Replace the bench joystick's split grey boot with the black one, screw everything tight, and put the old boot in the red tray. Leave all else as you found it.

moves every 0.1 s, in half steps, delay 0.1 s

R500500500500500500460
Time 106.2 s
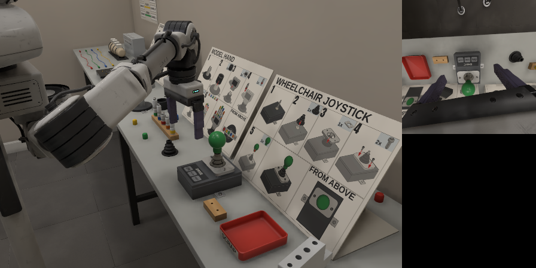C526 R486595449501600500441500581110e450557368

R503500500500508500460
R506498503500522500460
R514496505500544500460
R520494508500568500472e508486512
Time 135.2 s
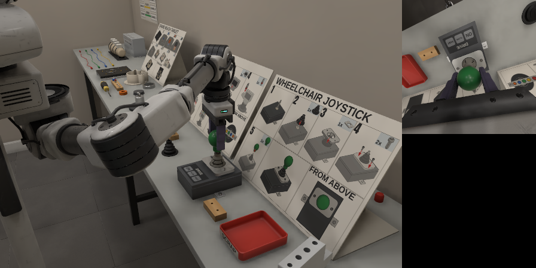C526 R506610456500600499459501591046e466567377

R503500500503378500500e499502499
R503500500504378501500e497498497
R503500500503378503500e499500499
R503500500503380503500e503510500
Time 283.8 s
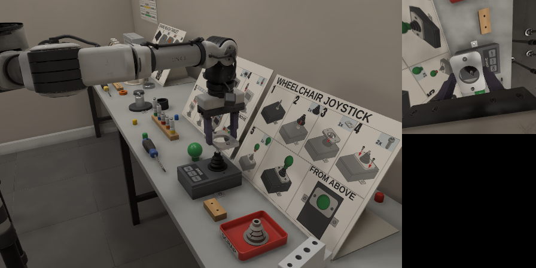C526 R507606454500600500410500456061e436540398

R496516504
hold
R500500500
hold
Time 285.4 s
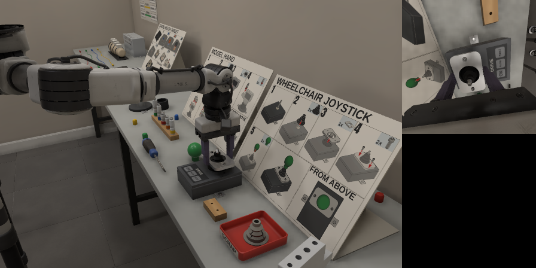C526 R506623456500600500410500455061e437549398

R500514500
R500512500
R500508500
hold
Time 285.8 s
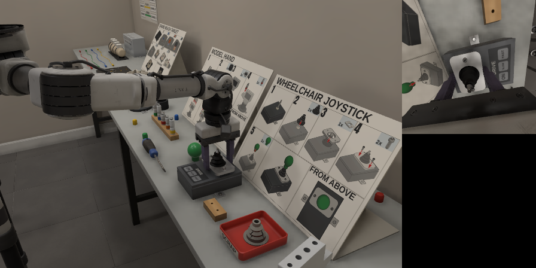C526 R506627456500600500410500455061e438551398

hold
R500502500501500501513
hold
hold
hold
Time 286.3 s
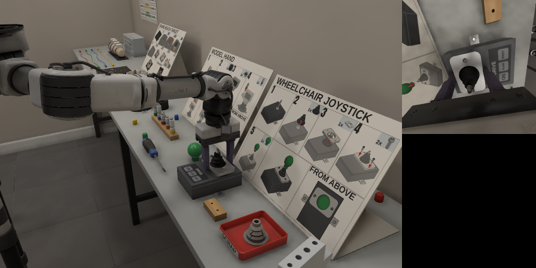C526 R506627456500600501410500455062e438551398

hold
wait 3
R500484500
R500462500
R499430501e494460497
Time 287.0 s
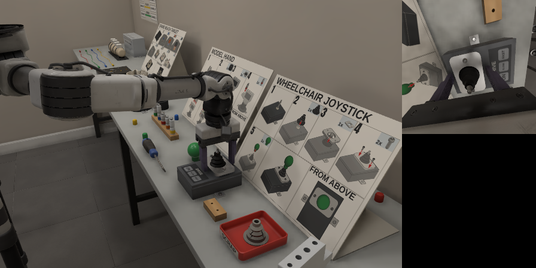C526 R506626456499600501410500455074e437551398

R493412505499500499480e493446499
R467422530490500493500e494442503
R439454555478500491500e504442517
R417480579471500487500e517442535
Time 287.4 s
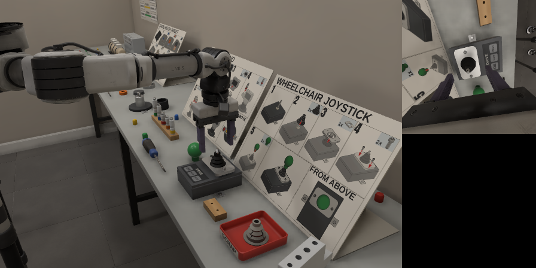C526 R504611458501600499410501456074e436542398

R408494584468500487500e529446551
R404498588467500486500e543454569
R404498588467500486500e552460588
R404500588467500486500e559466608
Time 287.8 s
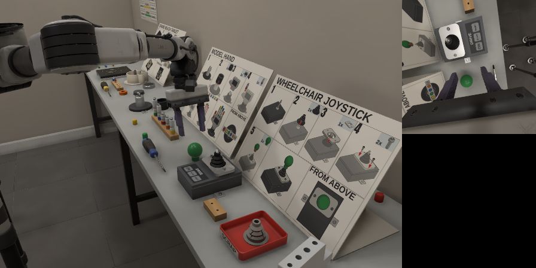C526 R486608474512597478410500456054e441531407

R404498588467500486500e561476629
R405496589467500486500e559482646
R405496589467500486500e552492663
R406496588468500485500e539502674
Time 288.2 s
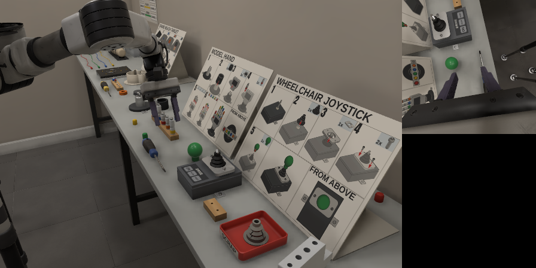C526 R466608492522587457411500455054e453526432

R409498585468502485500e525514677
R425512570474502487500e509516657
R446528551483500492500e494504622
R471538525491500498500e492502574
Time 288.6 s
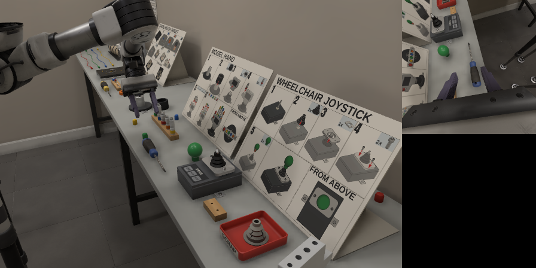C526 R449608509530574439410501456054e458527466

R488534510
R497524503
hold
R500502500500500500500
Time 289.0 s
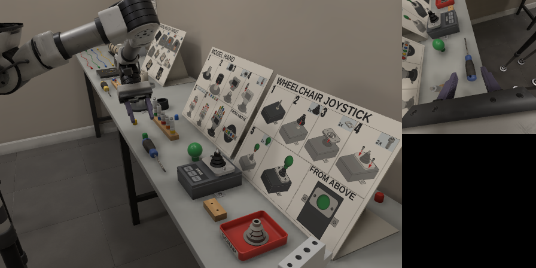C526 R445615512531571436410500456054e457529477

hold
hold
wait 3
R503512497500500500494
R505528491
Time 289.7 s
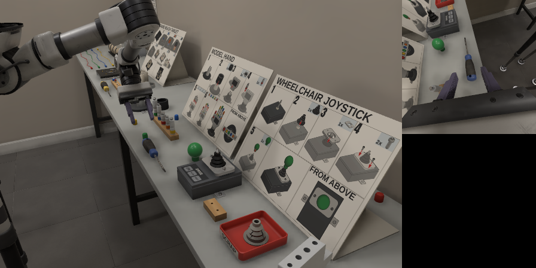C526 R445615512531571436410500456054e457529477

R511550485
R512562481
R512562481
R509552484e506526500
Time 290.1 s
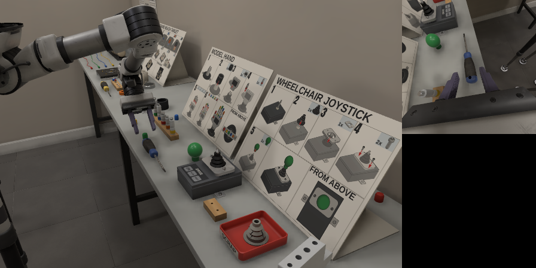C526 R447625509531570436410500456048e459534476

R506542487
R505536488
R507532490
R505528491
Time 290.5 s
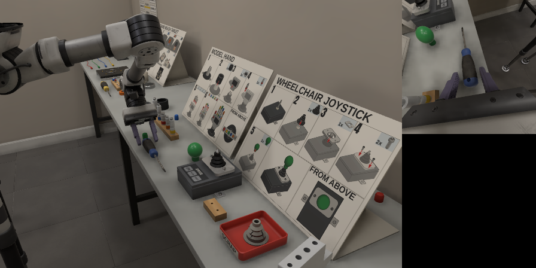C526 R448634506531570436410500456048e460540476

R503516494
hold
R500500500
R500500500500500500460
R500500500500500500460
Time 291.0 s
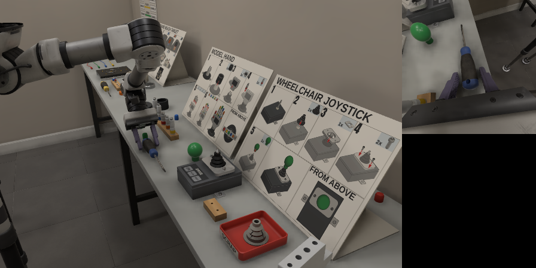C526 R449637505531570436410500456048e461542475

R500500500500500500460
hold
R500500500500500500460
R500500500500500500490
R500500500500500500490
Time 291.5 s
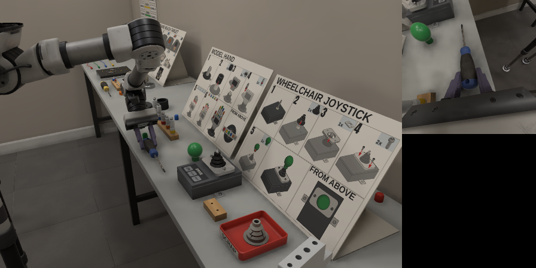C526 R449636505531570436410500456032e461542475

R500500500500500500490
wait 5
R500492500
R499482501503500500500
R499458504512500505500
R497436506520500510500e496442439
R496420507532500515500e490428407
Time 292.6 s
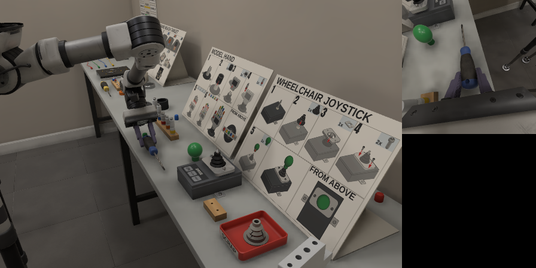C526 R448633506531573439410500456032e461539473

R496414504539500519500e482432383
R497410500546500523500e477464344
R503406494552500526500e469502320
R508408485558502528500e451522307
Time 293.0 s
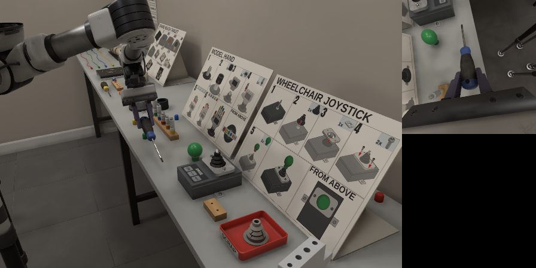C526 R448616507520589460411500455032e458527450

R512412475561502531500e432536308
R517422467564500531500e416562318
R521430459565500532500e407590334
R526446451567500531500e401614362
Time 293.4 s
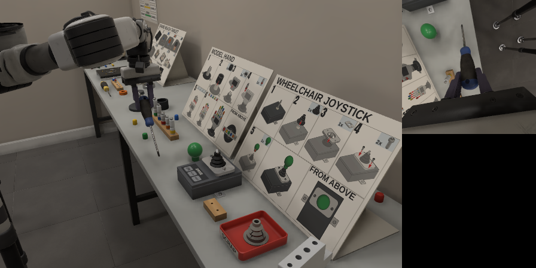C526 R450598502500600500410500456032e445534412

R527460446564500531500e404628388
R529478445562500530500e410630421
R529490445558500528500
R526504448551500525500
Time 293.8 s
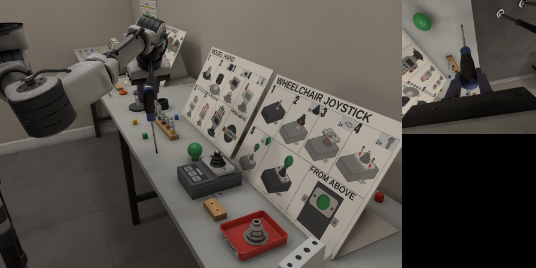C526 R455589492479588543410500456032e427558389

R523512454545500522500
R518522462538500518500
R514526470530500514500e468562503
R508528483e477536501
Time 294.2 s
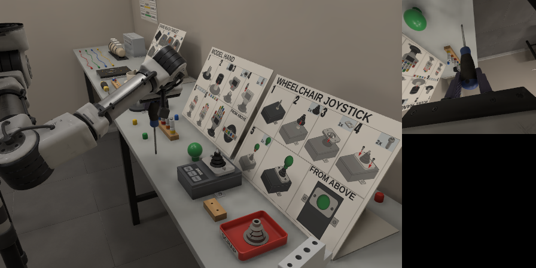C526 R460591482467565568410500456032e415580385

R504526493504500504500e490518502
R501522499
R500518500
R500510500
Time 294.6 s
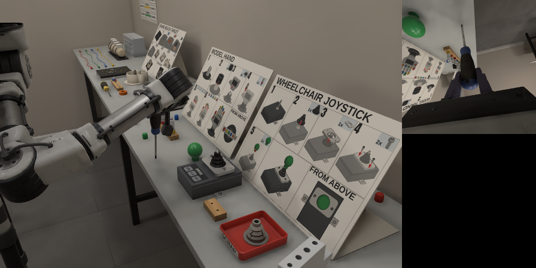C526 R461597480464559572410500456032e412585385

hold
hold
hold
R500506500
R500508500497500497500
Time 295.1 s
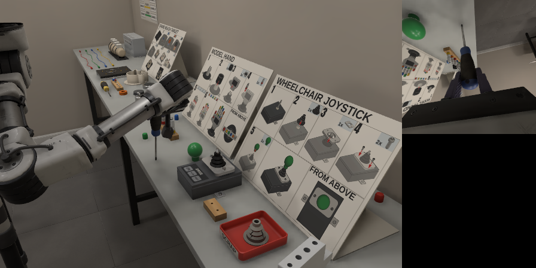C526 R461597480464559573410500456032e411586386

R500510500484500491500
R501512501468500485500
R503514500458500481500e525428488
R503514500458502478500
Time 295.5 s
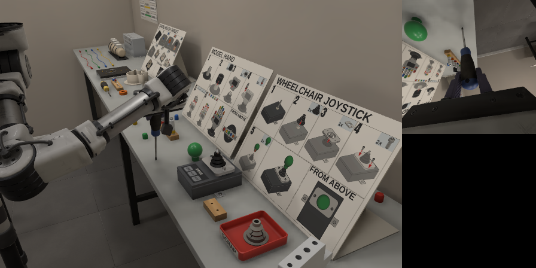C526 R461598480466566568410500455033e413582385

R503514497458502478500
R504514498458500478500
R504514498458500478500
R503514500459500479500e532428513
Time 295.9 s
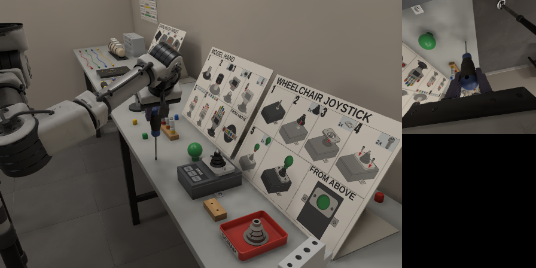C526 R461598479476585547410499456032e418569384

R504514498458502478500e532426513
R504514498461500478500e532432518
R503512497472500486500e523458516
R501510499485500492500e509476505
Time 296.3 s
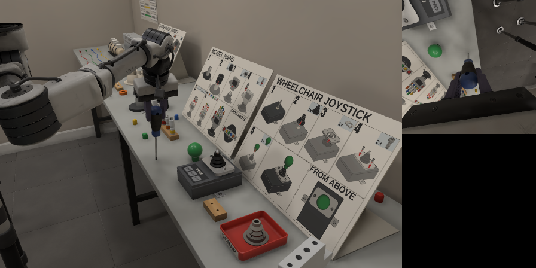C526 R462599479488596524410500456032e424555387

hold
R500510500
hold
R501504501
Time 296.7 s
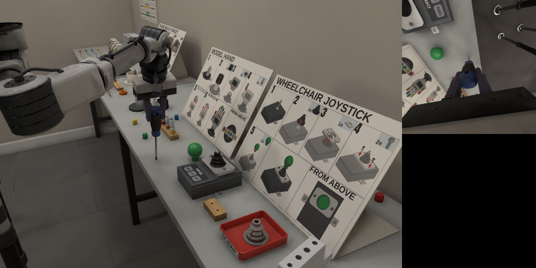C526 R462599478490598520410500456031e425553387

R500490500
R500476500
R500460500
R500464500
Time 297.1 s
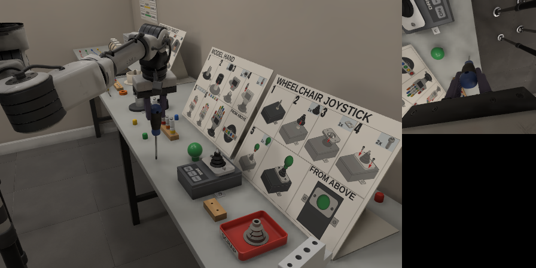C526 R462597479491598518410500456031e426551388

R500480500
hold
hold
hold
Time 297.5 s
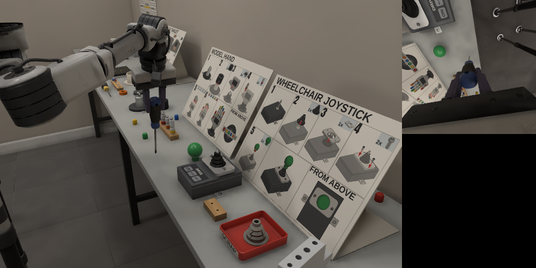C526 R462592479491598518410500456031e426549388

R500486500e497488497
R501466499e499476501
R507438498e502466504
R511420497500498500500e506462511
R529416492499484499500e517460520
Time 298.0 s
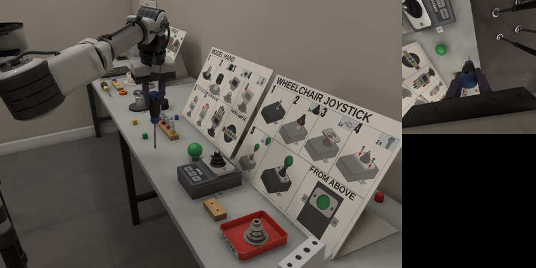C526 R462586478491598518410500456031e426545389

R545428484497464497500e525470526
R553450481496434496500e527456533
R556472478493410493500e519438533
R564486477494396489500e520448534
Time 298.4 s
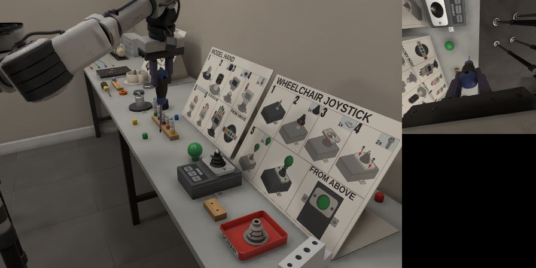C526 R470572476489598514423500436031e430537393

R575494474494394486500e520464532
R584498471498394485500e525490529
R586500470499394486500e519492523
R581502474502394486500e515498516
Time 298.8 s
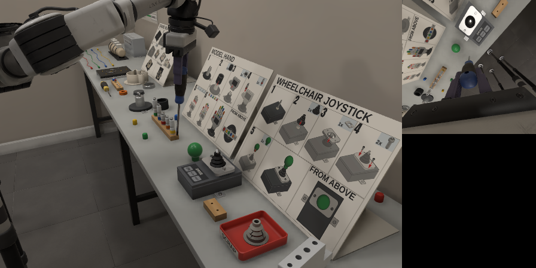C526 R484570471491600502485500401031e434530400

R573508477502398486500e513510509
R557522482502426489500e511524502
R542540487503458494500e510532498
R522544493503484497500e504526496
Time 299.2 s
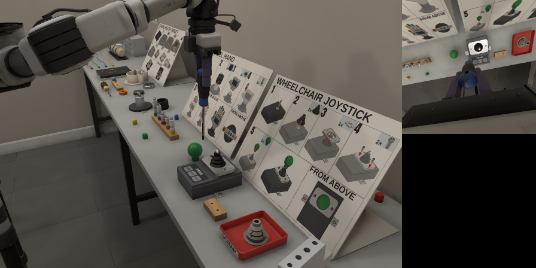C526 R499571466499600499549500413031e437531403

R507536498
R500520500
hold
hold
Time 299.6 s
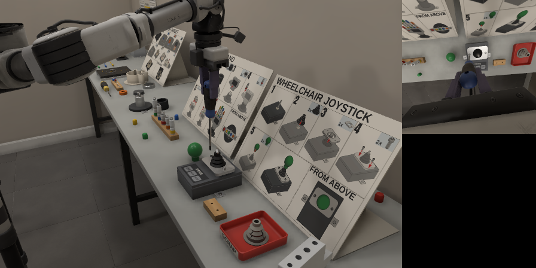C526 R501579465500600500555500417031e438536402

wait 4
R503506500
R504514501
R504516501
R501514501
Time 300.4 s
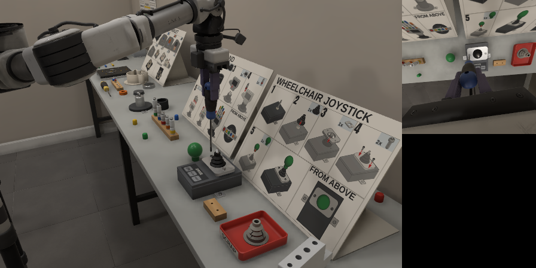C526 R502580465500600500555500417031e438536402

R500510500
R499510499
R501508499
R500508500500508500500
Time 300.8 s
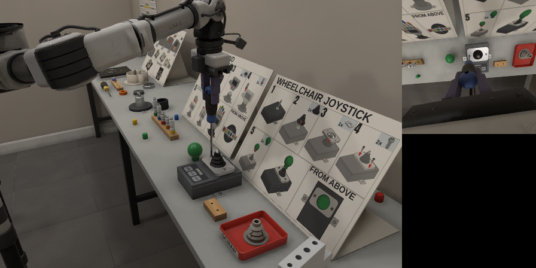C526 R502583465500600500555500417031e439538402

R500506500499546501500e499490501
R501506499499588501500
R501506499499614501500e494480500
R500506497499620501500
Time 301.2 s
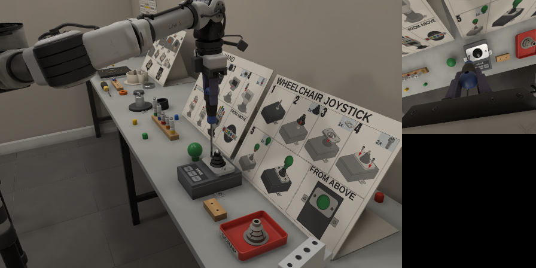C526 R502583465500600500529500404031e438536402

R500506497499620501500e493480499
R500506497499620501500
R500504497500620500500e493476502
R499504499500620500500
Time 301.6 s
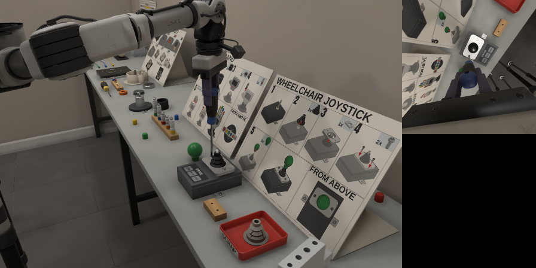C526 R502583465500600500449500414031e437533402

R499504499500620500500e492472503
R499504499499620501500
R499504499501620501500e492472503
R499504499501620501500e496490499
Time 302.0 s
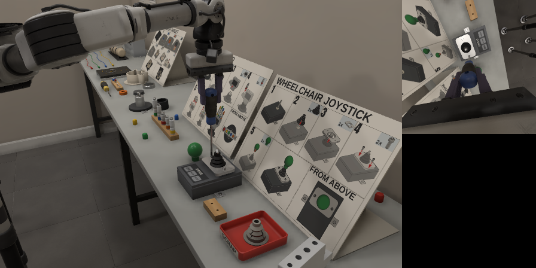C526 R502583464500600500402500479031e436528402

R497504500500620500500e500504497
R499504501499620501500
R499504501500620500500
R499504501500620500500e500502500
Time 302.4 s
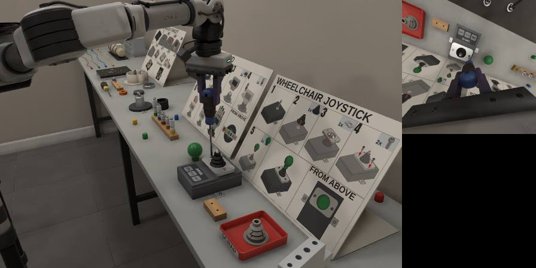C526 R501583464500600500418500557031e435526402

R499504501500618500500
R501504501501618501500e501504499
R501504501500620500500e501504499
R500504503500620500500
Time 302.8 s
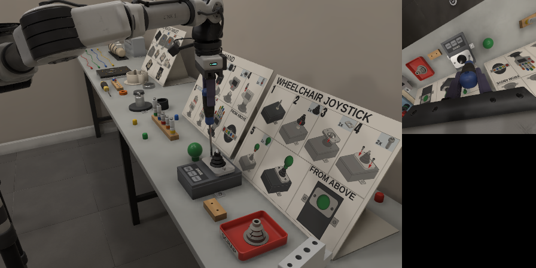C526 R501583464500600500486500599031e435526402

R500504503500620500500e500500500
R501504501500620500500e500502500
R501504501500620500500
R501504501500620500500e501502501
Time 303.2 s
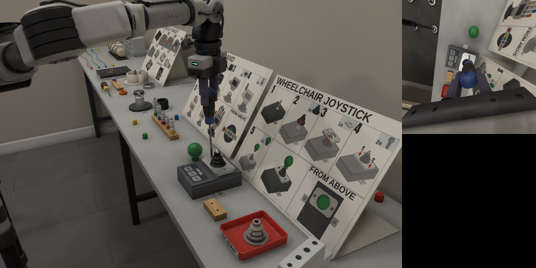C526 R501583465500600500564500577031e435526403

R501504501500618500500e503504500
R503504500499618501500
R503504500499620501500
R503504500500614500500e495474509
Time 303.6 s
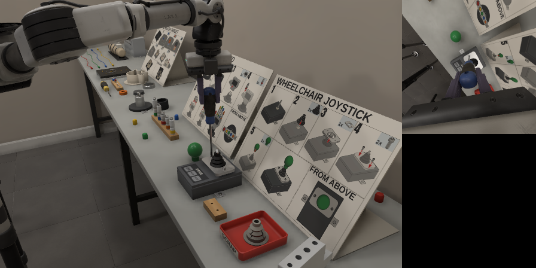C526 R501583465500600500600500506031e435526403

R503504500500574500500
R501504499500530500500
hold
R500504500
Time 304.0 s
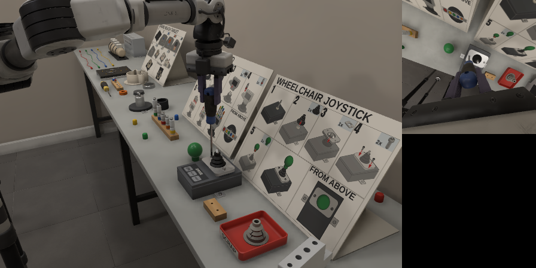C526 R502583465500600500589500454031e435522404

hold
R501500501
R501494501500500500500
R500492500500476500500
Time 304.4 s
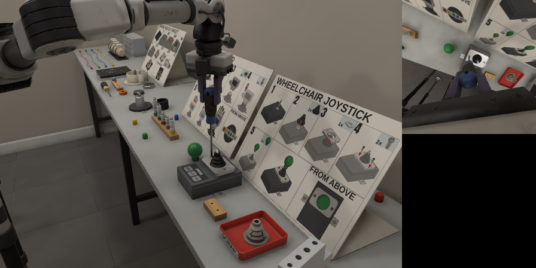C526 R502583465500600500589500454031e435522404

R499492499500436500500
R499498499500402500500e504522493
R499498499500388500500
R497500500500386500500e504522493
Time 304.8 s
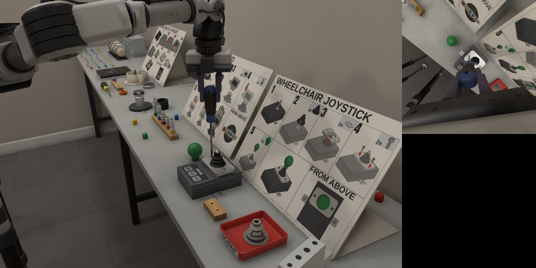C526 R502582465500600500600500499031e435525403

R497500500501388499500
R499500499500388500500e505524494
R500500497500388500500
R500500497500386500500e506522497
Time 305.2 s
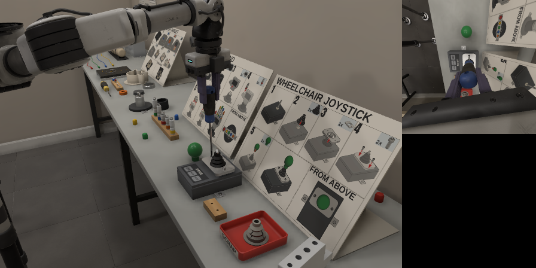C526 R501582465500600500571500570031e436530402

R500500497500386500500e503518497
R500498497500388500500
R500500500500388500500e504518498
R501500499501386499500
